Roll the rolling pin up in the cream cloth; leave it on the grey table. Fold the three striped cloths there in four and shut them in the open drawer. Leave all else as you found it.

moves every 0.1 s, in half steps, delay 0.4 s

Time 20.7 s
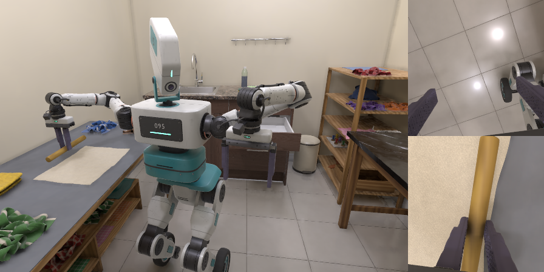C521 R315625544500600501401500516026e364571599 L532603420500600500407500536128e584545474

R543502494
R536500493
R527500495
R514500498
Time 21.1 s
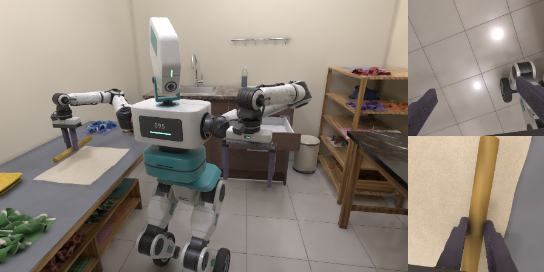C521 R325625543500600501401500516026e370569602 L532603420500600500407500536128e584544474

hold
hold
hold
hold
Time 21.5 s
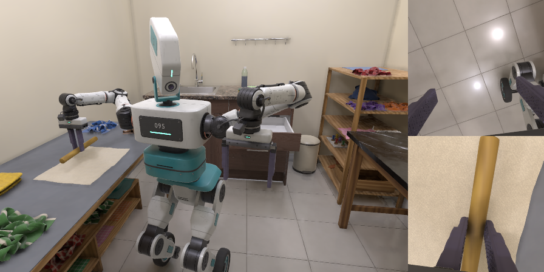C521 R333625541500600500401500516026e373569604 L532603420500600500407500536128e584545474

R500500497
B500500499
L498500499 B500500498
R498498499 L497500498 B500500497
R500498497 L497500498 B500500496
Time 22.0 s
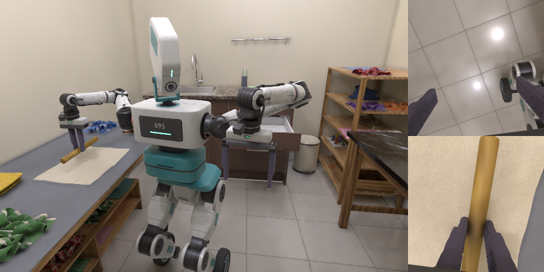C521 R334626541500600500401500516026e373569604 L532603420500600500407500536128e584545474

R499500494500498500500 L497500498500502500500 B500500495
R501500493 B500500495
R499500492500498500500 L498500499 B500500494
R499498492 L498500499 B500500493
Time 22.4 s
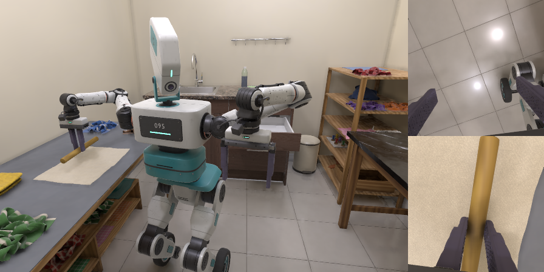C521 R334626541500600500401500516026e373568604 L531603420500600500407500537128e583544473

R497498490500498500500 L497500498 B500500493
R497500488500496500500 B500500492
R498500486e482506491 L497500500 B500500491
R498500486500498500500 L497500500 B500500491
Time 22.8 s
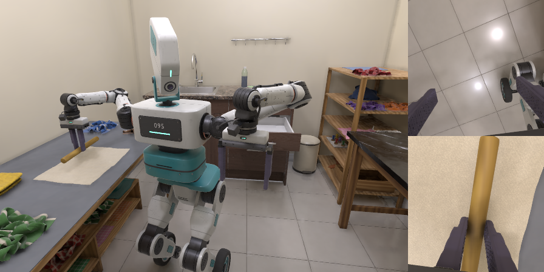C521 R334626542500600500401500516026e373568605 L528603418500600500408500540128e582544470

R498500483500496500500 L498500499500502500500 B500500490
R496498482500496500500 L498500499 B500500489
R496498482500496500500 L497500498 B500500489
R498500480500496500500 B501500488
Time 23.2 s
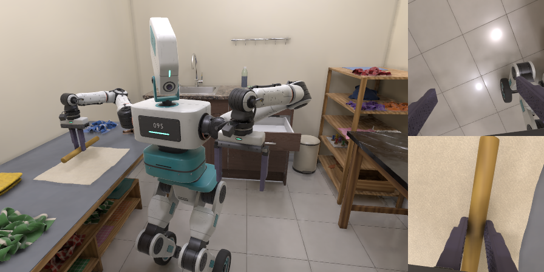C521 R334626543500600500401500517026e373569606 L525603416500600500409500542128e581544467

R499500479500496500500 L498500499 B501500487
R497500478500494500500 L497500498 B500500487
R497500478500494500500 B500500486
R496498476500494500500 L498500499500502500500 B500500486
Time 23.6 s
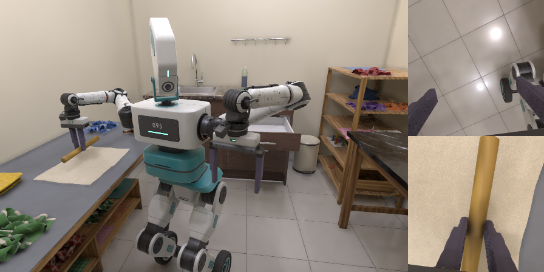C521 R334625543500600501401500517026e371569607 L522603414500600500411500545128e578543463

R495498473500494500500 L498502499 B500500485
R497500475500494500500 L497500500 B500500484
R497500475499494502500 L497500500 B500500483
R495500471499494502500 B500500483
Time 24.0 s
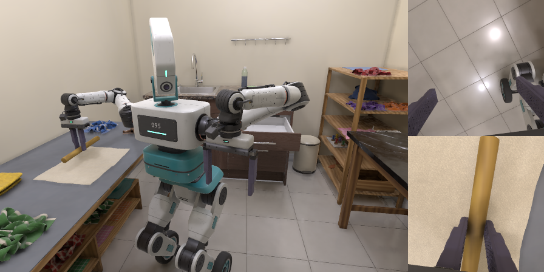C521 R334626544500600501402500517026e370568608 L516603411500600500413500549128e575543458

R496498469500494500500 L498500499 B501500483
R496498469500494500500 B501500482
R495500468500492500500 L498500499 B500500482
R495500468500492500500 L498500499 B500500481
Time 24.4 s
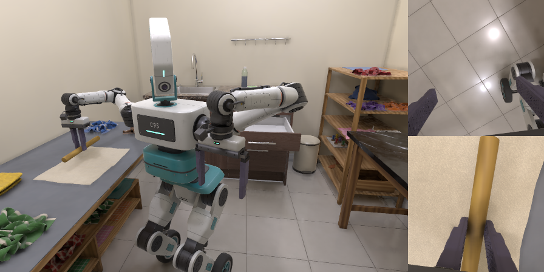C521 R334626544500600500402500518026e369568610 L510603409500600500416500554128e572543452

R496500466500492500500 L498500499500502500500 B500500481
R494500465500492500500 L498500499 B500500480
R494498465500492500500 L497500500 B500500480
R496498463500492500500 B501500479
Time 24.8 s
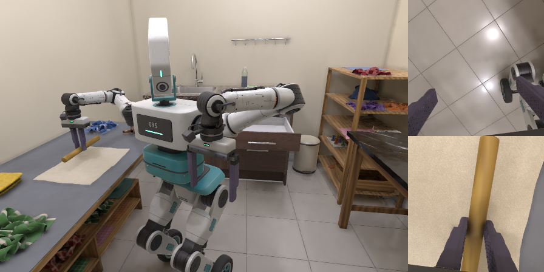C521 R334626544500600501402500518026e366569611 L504603407500600500419500558128e567542446

R494500462500492500500 B501500479
R494500462500492500500 L498500499 B500500478
R495500461500492500500 B500500478
R495500461499492502500 B500500478
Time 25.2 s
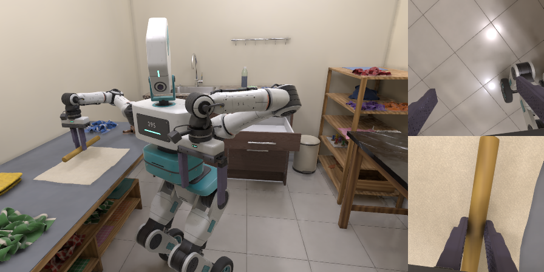C521 R334625545500600501402500518026e364571612 L495603404500600500423500564128e562542440

R494500459500492500500 L498500499 B501500477
R494498459500490500500 B501500477
R495500458500490500500 L497500500 B500500477
R495500458500490500500 B500500476
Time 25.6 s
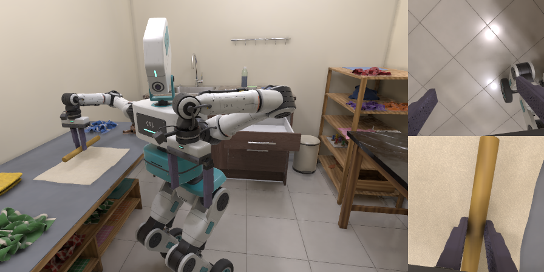C521 R334626545500600501402500518026e362573612 L487603402500600500428500569128e556542433

R495498458500490500500 L500500500 B500500476
R492498455497490500500 L498500499500502500500 B501500476
R494500457500492500500 B501500476
R495500455500490500500 B500500476
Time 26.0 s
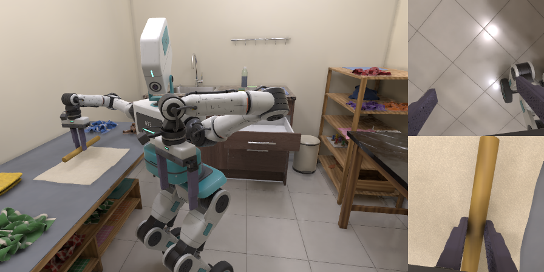C521 R335626545500600501402500518026e359577612 L478603401500600500433500574128e549541427

R495500455500490500500 B500500475
R495498455499490502500 L500500500 B500500475
R492500455500490500500 B500500475
R493500454500490500500 B501500475
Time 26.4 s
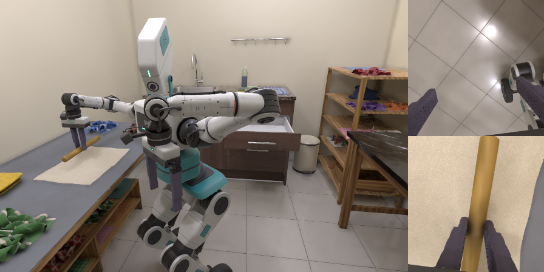C521 R334626545500600501402500519026e358581612 L468603400500600500439500580128e541541421

R493500454500490500500e473506463 B501500475
R493500454500490500500 B500500475
R496498453500490500500 L500500500 B500500475
R496498453499490502500 B500500475
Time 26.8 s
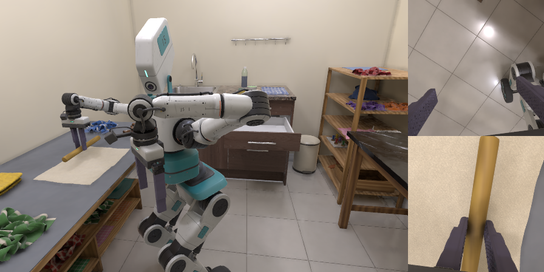C521 R334626545500600501402500518026e357585611 L459603400500600500446500584128e533541415

R493500454499490502500 B501500475
R493500454500490500500 L499500502 B501500475
R493500454500490500500 B500500474
R493500454500490500500 B500500474
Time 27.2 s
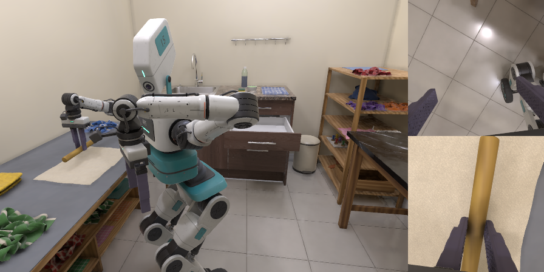C521 R335625545500600501402500518026e358586610 L449603401500600500452500588128e524541410

R495498455500490500500 B500500475
R494498452500488500500 L501500498 B501500476
R494500452499488502500 B501500475
R493500454499490502500 B500500475
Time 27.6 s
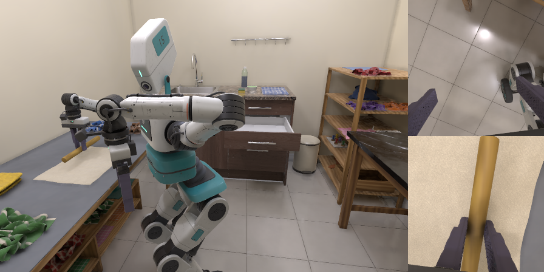C521 R334626545500600501402500519026e359588609 L439603402500600500459500591128e515541406

R492498455500490500500 B500500476
R493498454500490500500 B500500476
R493500454500490500500 B501500476
R495500455500490500500 B501500476
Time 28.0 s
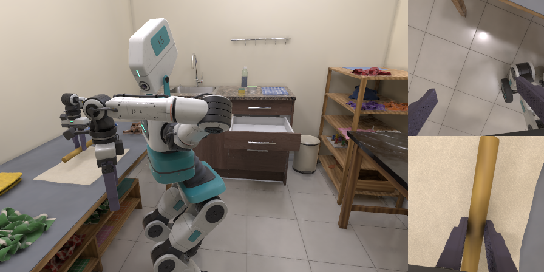C521 R334626544500600501402500518026e360588607 L430603404500600500466500594128e506541402

R496498456499490502500 B500500476
R495498458499490502500 L503500500 B500500477
R494498457500492500500 L503500500 B500500477
R494500457500492500500 B501500477
